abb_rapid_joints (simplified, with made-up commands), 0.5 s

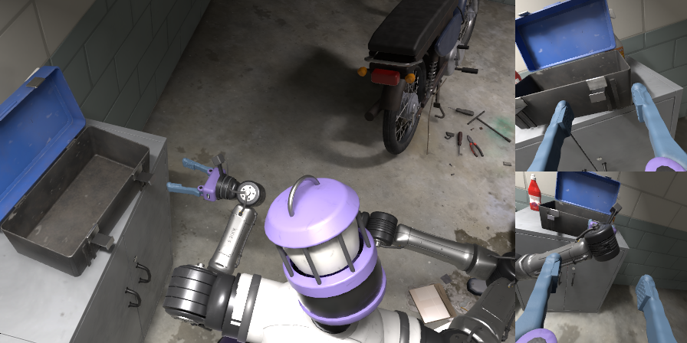R joints 75 36 -87 122 -123 14 20, 399 83 197, 16 97 -21, 99 -16 0, 100. L joints 16 1 -9 112 -81 -98 -127, 449 420 146, 13 98 -15, 99 -13 -1, 80. Torso joints 272. Camera -368 133 1242, 63 6 -77, 22 -97 10
T_ROB_R: MoveAbsJ [75.1,35.6,-87.2,121.5,-123.1,14.1,20.1], v10, fine, tool0;
T_ROB_R: g_MoveTo 99.5;
T_ROB_L: MoveAbsJ [16.0,1.0,-8.8,111.9,-80.9,-97.5,-127.4], v10, fine, tool0;
T_ROB_L: g_MoveTo 79.5;
Set_torso [272.0];

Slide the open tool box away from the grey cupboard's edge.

Stop;
